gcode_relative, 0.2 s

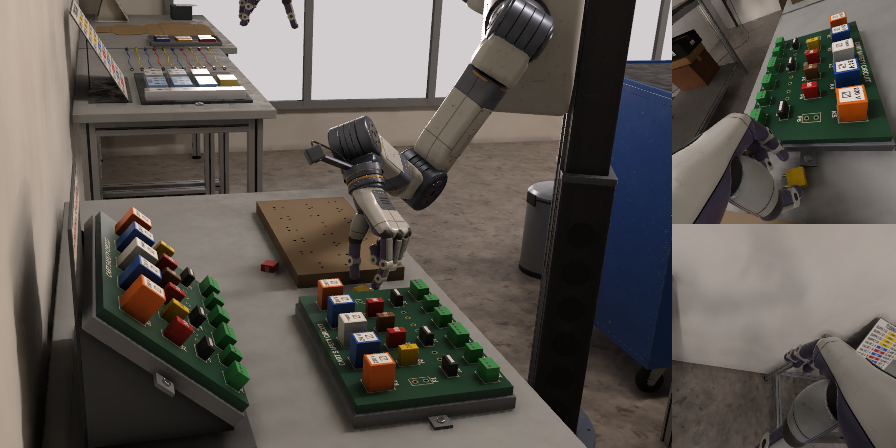R 614 -64 327, 0 0 -100, 100 0 0, 96, tips 15 -12 123, 21 106 124, 4 106 125, -13 107 122, -28 104 102. L 283 628 30, 15 20 -97, 79 -61 0, 18, tips 15 -23 124, 15 -70 125, 6 -43 75, -10 -40 66, -21 -39 60. Base. Camera 149 1815 554, 14 -93 -35, -99 -17 4

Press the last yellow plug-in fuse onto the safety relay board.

T2 G91 G1 X1.0 Y-1.0 Z-8.2 A0.0 B0.0 C0.0 S18.1
